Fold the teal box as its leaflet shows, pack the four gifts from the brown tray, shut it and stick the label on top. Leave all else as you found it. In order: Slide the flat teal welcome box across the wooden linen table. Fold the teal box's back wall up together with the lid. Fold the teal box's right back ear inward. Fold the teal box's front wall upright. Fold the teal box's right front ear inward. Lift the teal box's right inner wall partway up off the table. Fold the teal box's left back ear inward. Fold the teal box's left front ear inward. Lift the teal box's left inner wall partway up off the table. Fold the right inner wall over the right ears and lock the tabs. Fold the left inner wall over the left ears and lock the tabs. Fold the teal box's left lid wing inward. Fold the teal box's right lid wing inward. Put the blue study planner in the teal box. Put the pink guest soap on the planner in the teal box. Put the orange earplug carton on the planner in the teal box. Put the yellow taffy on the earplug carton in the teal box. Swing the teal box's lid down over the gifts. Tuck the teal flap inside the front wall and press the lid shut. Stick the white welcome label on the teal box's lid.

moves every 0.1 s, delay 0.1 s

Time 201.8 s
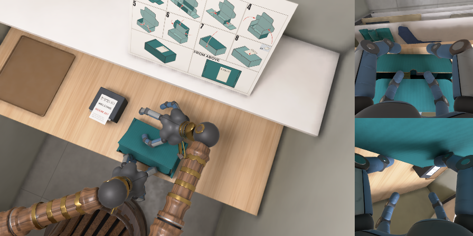C577 R475750301436571529439430537119t500431678i568502679m500569679r431500679e477675189 L459760250509598519407515467082t500550679i551500679m499448679r448498679e353685205

R488509493509490496500i504496500 L499499500500500500500
R489509494508491496500i505494501 L498498497
R489511495507493496500i509494502 L497497495m499498500
R492510497505496497500i511489503 L498497496
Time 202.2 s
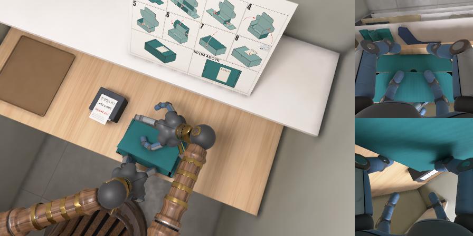C577 R472752299435571528431430517119t500430679i562512677m500569679r431500679e476676187 L458760249509598519407515467083t500550679i551500679m499448679r450501679e353685205

Ri513485503 Lm501500500r499498500
Ri515482503 Lm501502500
Ri516480503 Lr498498500
Ri517478503
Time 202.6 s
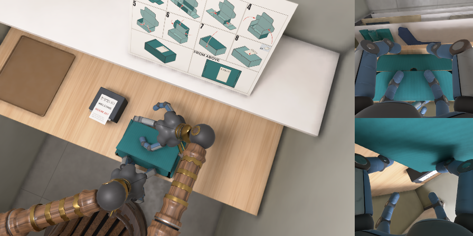C577 R471752299434570527431430515119t500430679i563515677m500569679r431500679e476675188 L458759249509598519407515466083t500550679i551500679m499448679r451501679e352685205

R495506498i518476503 Lr497497500
R495504498i519475502
R496504498i520474502 L500500501
R496504497i521474501 L501500502m501500500r496497501
